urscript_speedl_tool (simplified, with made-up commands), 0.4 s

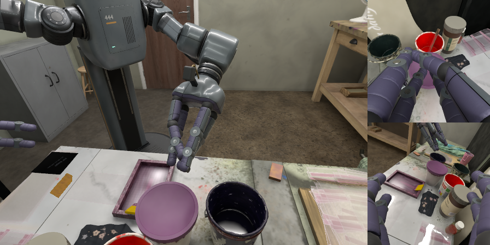R -394 246 302, 94 34 4, 15 -30 -94, 151, tips 22 -87 176, 22 87 176, -22 87 176, -22 -87 176. L -35 273 297, -42 56 -71, -86 0 52, 0, tips 22 -25 170, 22 -41 189, -22 -12 187, -22 11 187. Camera 527, -4 56 83, 100 7 0

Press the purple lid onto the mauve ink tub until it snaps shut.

right: speedl(in_tool([0.000, 0.000, -0.001, 0.00, 0.00, 0.00]), a=5)
right: rq_move(0)
right: set_thumb([0.000, 0.000, 0.000])
right: set_index([0.000, 0.000, 0.000])
right: set_middle([0.000, 0.000, 0.000])
right: set_ring([0.000, 0.000, 0.000])
left: speedl(in_tool([-0.010, 0.000, -0.034, 0.00, 0.00, 0.00]), a=5)
left: rq_move(255)
left: set_thumb([0.000, 0.001, 0.004])
left: set_index([0.000, 0.005, -0.003])
left: set_middle([0.000, 0.000, 0.000])
left: set_ring([0.000, 0.000, 0.000])
